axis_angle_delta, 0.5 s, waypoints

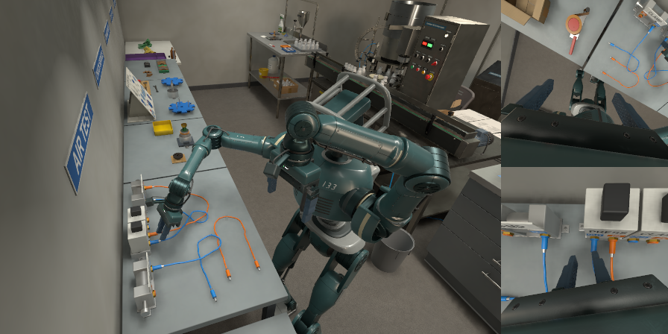R 581 -296 100, 44 -2 -90, -2 -100 1, 28. L 392 139 501, 0 0 -100, 0 -100 0, 110. Base. Camera 777 482 952, -50 -64 -58, -81 59 5

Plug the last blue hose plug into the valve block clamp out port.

right position: -2.2 9.1 -0.3; rotation: 0.01 0.03 1.00 32.0
left position: 0.0 0.0 0.0
base: 0.0 0.0 0.0
